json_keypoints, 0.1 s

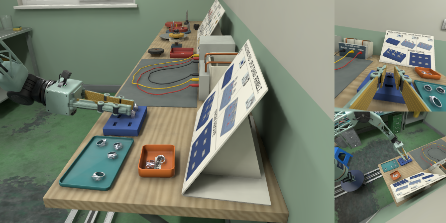R 975 -366 912, 2 -98 -17, -100 -2 0, 29. Base. Camera 172 -602 1295, 89 11 -44, 11 -99 -2
{"arm": {"points": [972.8, -248.0, 932.8, 999.1, -365.8, 912.1, 950.2, -366.6, 912.3]}, "base": [0.0, 0.0, 0.000]}

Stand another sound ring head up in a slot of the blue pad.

{"arm": {"points": [968.8, -250.2, 965.7, 994.3, -364.2, 928.9, 945.5, -365.1, 930.2]}}
